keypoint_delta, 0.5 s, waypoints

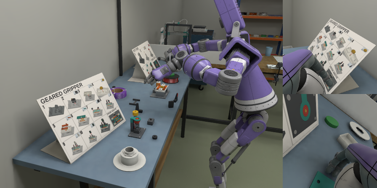R 242 643 1958, 0 100 0, 31 0 95, 51, tips 15 13 124, 24 80 125, 7 79 125, -10 41 66. L 37 431 1190, -56 71 43, 61 0 79, 10, tips 15 -29 124, 16 -65 126, 6 -43 74, -10 -40 66. Base. Camera 657, 0 39 92, 100 0 0

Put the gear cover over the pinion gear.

R500503500505500513496500485t500507500i500492500m500492500r500500500 L500500500502500504496500497t500500500i500500500m500500500r500500500 B500500500
